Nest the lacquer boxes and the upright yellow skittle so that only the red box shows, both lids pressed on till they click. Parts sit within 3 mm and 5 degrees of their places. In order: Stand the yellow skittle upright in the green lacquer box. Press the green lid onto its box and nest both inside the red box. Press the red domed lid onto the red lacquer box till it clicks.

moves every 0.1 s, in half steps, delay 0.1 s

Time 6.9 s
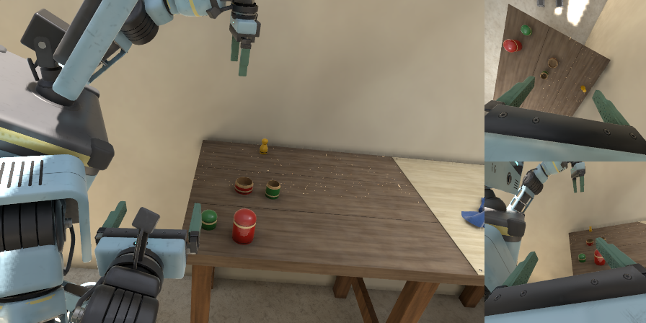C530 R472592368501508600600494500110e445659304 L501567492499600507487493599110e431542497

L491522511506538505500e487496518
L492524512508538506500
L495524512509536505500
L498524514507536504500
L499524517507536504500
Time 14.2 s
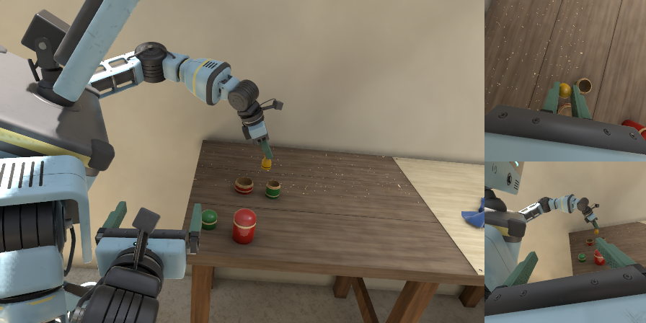C530 R472592368501508600600494500110e445659304 L533633492547588503506500400021e437577521

L500500500
L501500498
L505500488
L511500475
L519500459
L525502445
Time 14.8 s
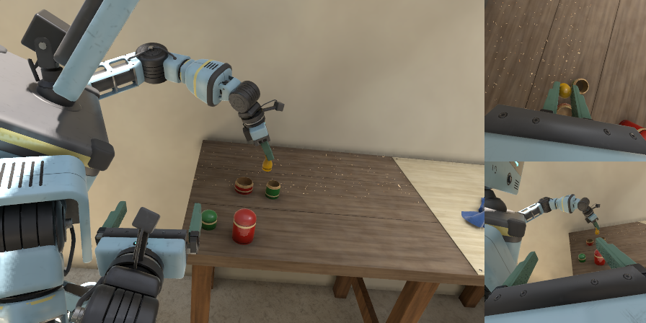C530 R472592368501508600600494500110e445659304 L535633488547588503506500400021e440577517

L523510449e528502458
L517520459
L510528479
L502536494
L500540500
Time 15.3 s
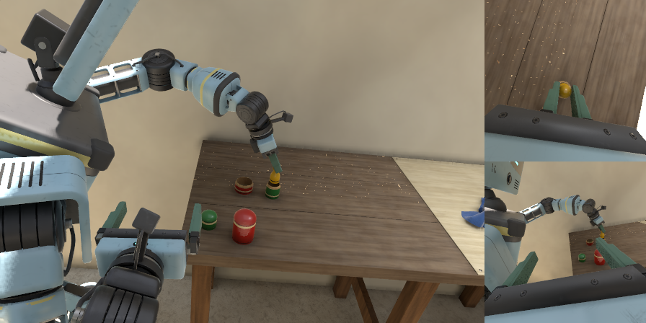C530 R472592368501508600600494500110e445659304 L540639478547588503506500400021e445580510

L500540500
L497534500
L497526500500500500514
L499514502
hold
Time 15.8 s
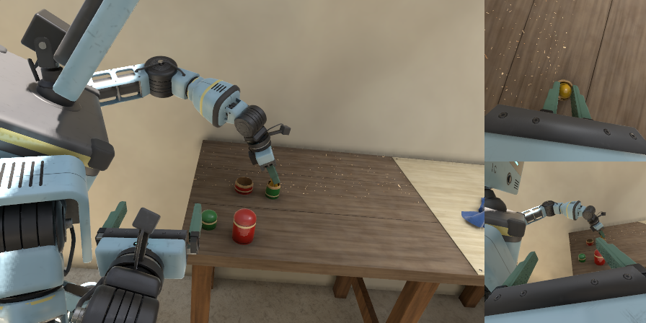C530 R472592368501508600600494500110e445659304 L539648478547588503506500400035e446585511

L500500500
hold
hold
L491492495
L479486490e489478509
L461482478500504500500e484468515
